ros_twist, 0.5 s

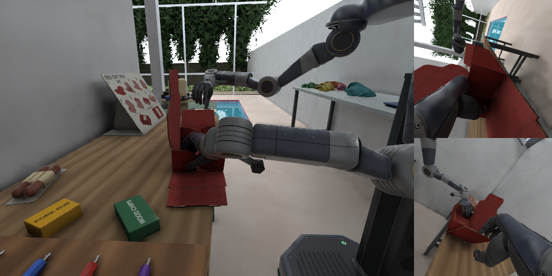R 595 -254 914, 11 56 -82, 14 81 57, 39, tips 15 20 124, 21 73 125, 4 74 125, -12 75 122, -27 76 109. L 607 123 802, 61 -23 -76, 4 96 -27, 0, tips 11 -42 123, 22 -55 125, 3 -54 126, -12 -55 122, -28 -60 109. Base. Camera 521 658 1064, 7 -95 -32, -100 -7 -1

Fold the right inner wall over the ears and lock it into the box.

right_twist: {linear: {x: -0.008, y: 0.048, z: -0.107}, angular: {x: 0.09, y: -0.16, z: -0.06}}
right_gripper: {position: 0.038}
right_thumb: {thumb_x: 0.000, thumb_y: 0.000, thumb_z: 0.000}
right_index: {index_x: 0.000, index_y: 0.000, index_z: 0.000}
right_middle: {middle_x: 0.000, middle_y: 0.000, middle_z: 0.000}
right_ring: {ring_x: 0.000, ring_y: 0.000, ring_z: 0.000}
right_little: {little_x: 0.000, little_y: 0.000, little_z: 0.000}
left_twist: {linear: {x: 0.000, y: 0.000, z: 0.000}, angular: {x: 0.00, y: 0.00, z: 0.00}}
left_gripper: {position: 0.000}
left_thumb: {thumb_x: 0.000, thumb_y: 0.000, thumb_z: 0.000}
left_index: {index_x: 0.000, index_y: 0.000, index_z: 0.000}
left_middle: {middle_x: 0.000, middle_y: 0.000, middle_z: 0.000}
left_ring: {ring_x: 0.000, ring_y: 0.000, ring_z: 0.000}
left_little: {little_x: 0.000, little_y: 0.000, little_z: 0.000}
cmd_vel: {linear: {x: 0.000, y: 0.000}, angular: {z: 0.000}}
